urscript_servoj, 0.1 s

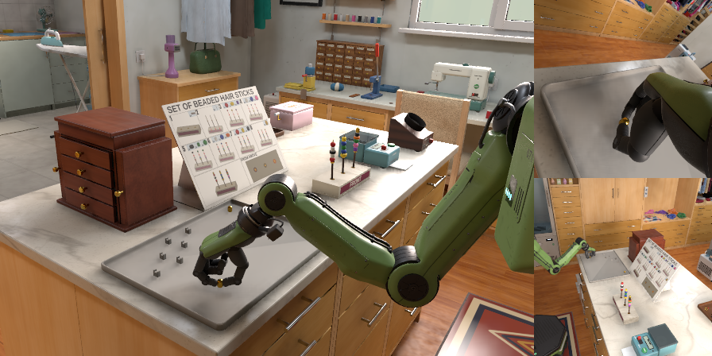R joints 23 -7 100 -86 -10, 583 -99 13, 0 0 -100, 98 18 0, 2, tips 18 34 106, 18 58 108, 7 44 70, -10 40 63. Torso joints 711. Base. Camera 350 664 551, 18 -92 -36, -98 -21 4
servoj([0.4014, -0.1149, 1.7441, -1.5087, -0.1743])
rq_move(251)
set_thumb([0.018, 0.034, 0.106])
set_index([0.018, 0.058, 0.108])
set_middle([0.007, 0.044, 0.070])
set_ring([-0.010, 0.040, 0.063])
set_torso([0.711])
set_base([0.000, 0.000, 0.0000])

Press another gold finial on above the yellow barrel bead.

servoj([0.4510, -0.0717, 1.7955, -1.6257, -0.0907])
rq_move(255)
set_thumb([0.018, 0.037, 0.105])
set_index([0.019, 0.054, 0.107])
set_middle([0.007, 0.044, 0.068])
set_ring([-0.010, 0.040, 0.061])
set_base([0.000, 0.000, 0.0003])
